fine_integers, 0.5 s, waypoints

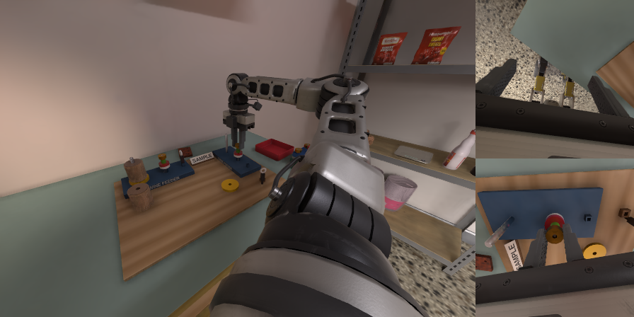R 313 -578 96, 1 0 -100, -95 30 0, 25. L 429 91 287, 0 0 -100, 0 -100 0, 110. Base. Head -65 30. Camera 79 -82 348, 37 -78 -50, -90 -43 0
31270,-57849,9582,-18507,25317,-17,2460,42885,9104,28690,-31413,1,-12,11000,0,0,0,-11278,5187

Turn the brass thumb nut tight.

31277,-57852,9576,-3029,31235,12,1358,42891,9104,28685,-31414,2,-10,11000,0,-2,2,-11269,5186
